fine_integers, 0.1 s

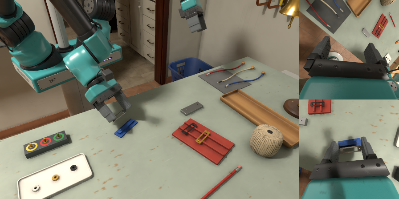R 609 -132 865, 76 12 -64, 17 -99 2, 60. L 587 287 1020, 56 -6 -83, 33 -90 29, 94. Camera 1026 -405 1289, -57 55 -61, 70 71 0
60942,-13190,86542,-27903,-2476,-13017,5968,58703,28660,102002,27730,6018,8275,9400

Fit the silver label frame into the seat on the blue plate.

60039,-13155,85041,-27750,-2547,-12953,5675,58707,28653,102003,27736,6021,8279,9400
